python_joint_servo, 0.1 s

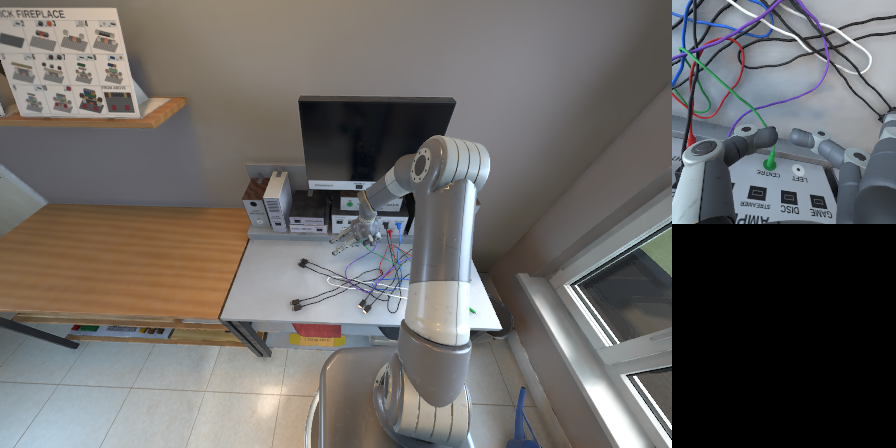R joints 13 43 18 104 -29 38 -92, 621 16 125, 6 3 -100, -15 99 2, 14, tips 0 -20 157, 30 125 157, 0 17 160, -30 126 156. Torso joints 812. Base. Camera 20 153 921, 68 -3 -74, -4 -100 0
arm.servo_j([0.231, 0.752, 0.311, 1.807, -0.511, 0.659, -1.610])
arm.gripper.move(0.014)
arm.move_thumb(0.000, -0.020, 0.157)
arm.move_index(0.030, 0.125, 0.157)
arm.move_middle(0.000, 0.017, 0.160)
arm.move_ring(-0.030, 0.126, 0.156)
torso.move(0.812)
base.move(0.000, 0.000, 0.000)

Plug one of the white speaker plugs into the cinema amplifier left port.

arm.servo_j([0.289, 0.672, 0.358, 1.956, -0.547, 0.597, -1.721])
arm.move_thumb(0.000, -0.020, 0.158)
arm.move_index(0.030, 0.124, 0.157)
arm.move_ring(-0.030, 0.125, 0.157)
